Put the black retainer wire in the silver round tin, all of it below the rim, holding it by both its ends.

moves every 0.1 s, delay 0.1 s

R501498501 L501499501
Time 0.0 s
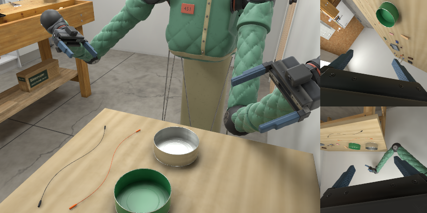C531 R430587488568545442552527581110e401633624 L545568365408535484530540414110e579638459

R502500499501501500500 L497500500498500499500
R504503497502501501495 L490502500495501497495
R506506494504502501500 L482505499492502494500
R508508491506504501497 L474507498489504491497
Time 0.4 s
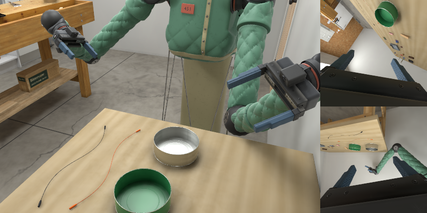C531 R431589487567547442552526581105e400633623 L542569364409537483531535412105e579639459

R509510489507505501500 L469509498487505489500
R509510488507505501496 L466509498486505488496
R509511488507505501500 L467510498485505488500
R510511488507506502497 L467510498485506488497
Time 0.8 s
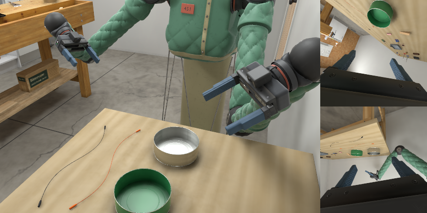C531 R434594482563553443558518580098e398631621 L528573363415548481528513405098e581639459

R510510488507506502500 L468511498486506488500
R509510488507506502496 L467510498487507488496
R508510489507506502500 L468511498487507488500
R508510489507506501497 L469511498487507488497
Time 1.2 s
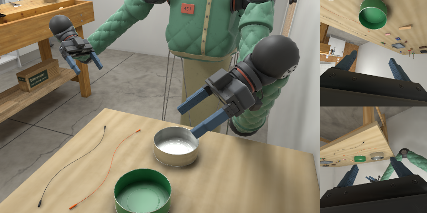C531 R437599476557560444564511576091e395629616 L513578362422559478519489402091e583637457

R509509489507506501500 L469512498487508487500
R508509489506506502496 L470511498488508487496
R508509489506506502500 L471511498488509487500
R508509489506507502497 L471512498488509487497
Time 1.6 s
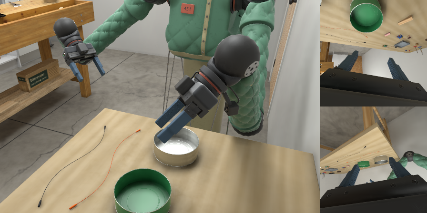C531 R440603472551566445569505572084e394628610 L501583361430567475506471405084e584634453

R508509489506507502500 L472512497489509488500
R508509489506507502496e504506479 L471512498489509488496
R507509489506507502500 L471513499490510487500
R507508489506507502497 L472512498490510486497
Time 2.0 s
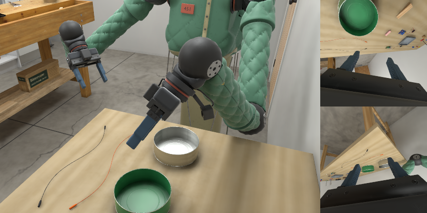C531 R443607467545572447576501565077e394629603 L489589360440575472486456411077e584629449

R507507489506507502500 L472511498490510486500
R507508490505507502496 L472512498491511487496
R507508490505507502500 L472513498491511487500
R507508490505507502497 L474512498492511487497e488479487
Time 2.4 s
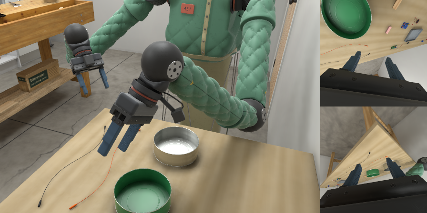C531 R445611462537578449582498557070e395631596 L476595359452582469464449422070e580623444

R506506490505507502500 L474513499492511486500
R506507490505508502496 L474513498493512486496
R506506490504508502500 L473513499493512486500
R507507490504508502497 L474512498493511486497
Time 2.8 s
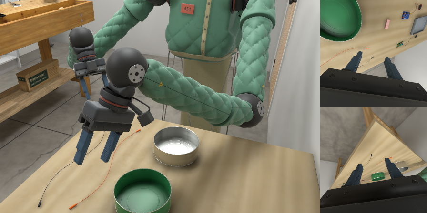C531 R447616457529583452589496546063e397632588 L463603358465587466439451438063e576615439

R506506490504507502500 L474512498494511486500
R506506490504508502496 L474513498495512486496
R506506490504508502500 L474513499495512486500
R506505490504508503497 L475513499495512486497
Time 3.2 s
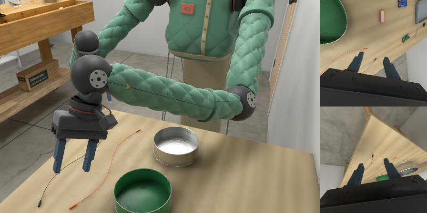C531 R449619453523586454593495537056e399634581 L453608357476590464422460452056e567606437

R506504490504508503500 L474513499496513485500
R506505491504508502496 L475513499496512485496
R506505490503508502500 L474512500497512485500
R506504490503508503500 L475512500497512486500
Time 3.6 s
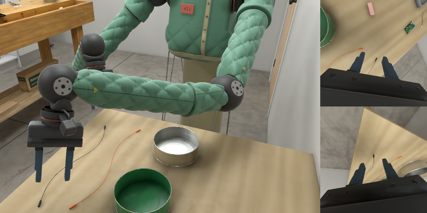C531 R451622449515589457597496526049e402635574 L441615357489591461408476469049e555597437

R506503492503507503500 L478511499498511487500
R504502493502506502497e502497487 L482509499498509489497
R504501495501505502500e499495490 L486506500499507492500
R503501496501504501500 L490504501499505494500
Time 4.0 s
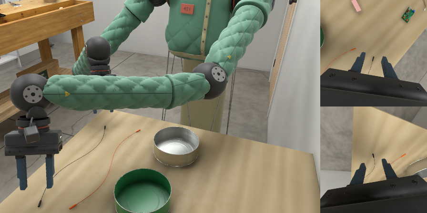C531 R453624444507591459599499514046e404635567 L430621356502591459401495486046e541587439

L495502501500504496500
hold
R501498500500500501500
L501498501
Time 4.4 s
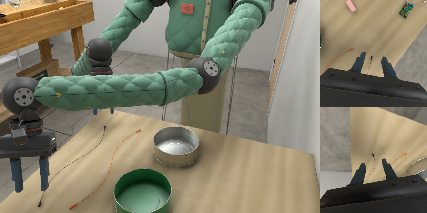C531 R453625444505591460599499512046e404635565 L428622356505591458400501490046e536584441

hold
hold
R501498501
hold
R502497501 L503497502
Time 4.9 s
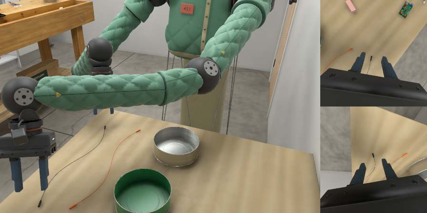C531 R453625444505592460599500512046e404634565 L428622356504591458400500490046e536583441

R502496501 L503496502
R502497501 L503497502
hold
hold
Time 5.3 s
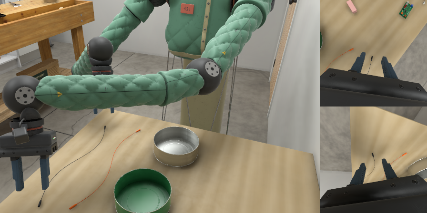C531 R453624444505592460599500512046e404634565 L429622356504591458400500490046e537584441

R501499500500500500490 L501499501500500500490
R501503499 L501504501
R501509497500500500480 L501510501499499500480
R502515494 L501516502
R502518492 L500520502
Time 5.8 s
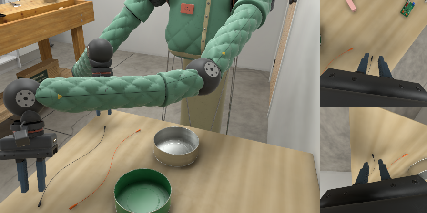C531 R453626443505592460599500512026e405635566 L428624356505591458401500490026e536585442

R502517493 L501520501e490498507
R502515494 L502518501
R502512495 L503513501
R502508496499500500497 L501510502500500501497
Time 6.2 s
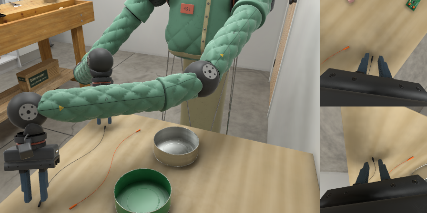C531 R454634440505592460599500512026e406637566 L428633356505590458401501489026e536587443

R502504498 L501506502
R501502499 L502503501
R501501500 L502500501
hold
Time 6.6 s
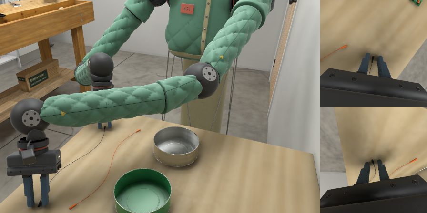C531 R454636439505591459599500512023e407637567 L428636357504590458401500489023e536589443

hold
R501501500501501500477 L502499500500500500477
hold
R502501500500500500500
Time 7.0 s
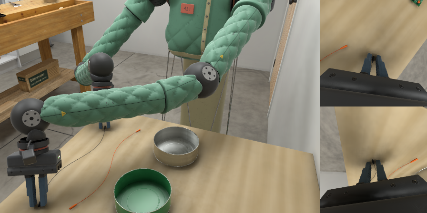C531 R453636439505591460599500511004e407637567 L428636357505590458401500489005e536589444

L501499501
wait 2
R502500500 L501498501
R503496500e504498498 L501494501e489489505
R503490500e504492498 L501488501e489483505
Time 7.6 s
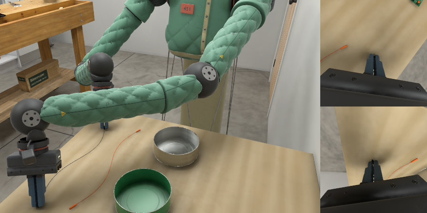C531 R453636439504591460599500511004e407637566 L428636357505590458401500489004e536589444

R502482500e502484498 L502481501e489477505
R501477501e501480498 L503477501e489473505
R501473501e500477497 L502473501e488470504
R501471500e500476495 L501470501e488469504
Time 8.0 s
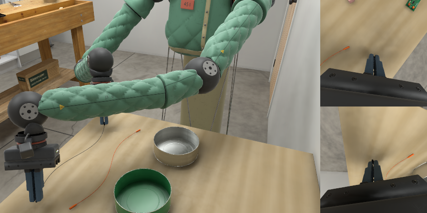C531 R454630438505591460599500511004e408632566 L428631356505590458401500489004e536583443

R501474500e500478496 L501473502e487471505
R501477500e501479497 L502477501e488472505
R501477501e501479498 L501477501e488471505
R501477501e501479498 L502476501e488471505
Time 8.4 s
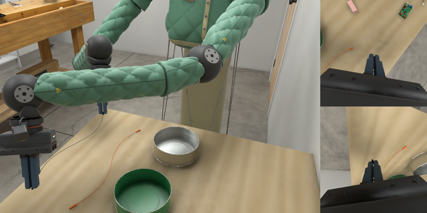C531 R454620438505591460599500511004e407622566 L428620357505590458401500489004e536573443

R502476501e501479498 L502476502e487471505
R502478501e502479498 L502478501e487472506
R502477500e501479498 L501477501e486471506
R501477500e501479497 L501476501e487471505
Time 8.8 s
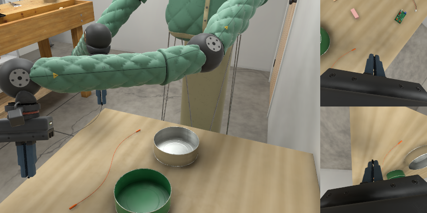C531 R454611439505591460599500511004e407613566 L428611357505590458401500489004e537564443

R501477500e501479497 L502476501e487471505
R501478501e501479498 L502477501e487471505
R502478501e501479498 L502478501e487471505
R501477501e501479497 L502476501e487470505
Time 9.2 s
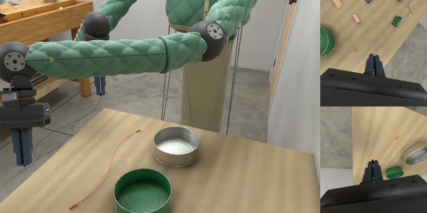C531 R454602438505591460599500511004e407604566 L428602357505590458401500489004e537556443

R501477500e501478498 L502477501e487470505
R501477500e501478498 L502477502e486470506
R502476501e501477497 L502476501e486469506
R502476501e501478497 L501475501e486469506
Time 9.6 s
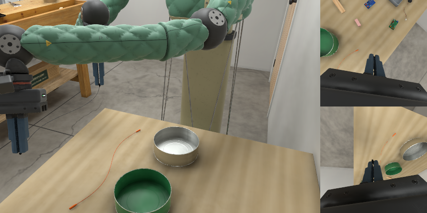C531 R454593438505591460599500511004e407595566 L428593357505590458401500489004e537547443

R501480501e501479498 L502479501e486470506
R501486500e502483500 L502485502e485474507
R501491500e502489499 L502491501e486481506
hold
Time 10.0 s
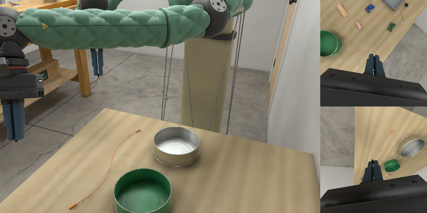C531 R454585438505591460599500511004e408586567 L428585357505590458401500489004e537538443

hold
hold
L502496501
hold
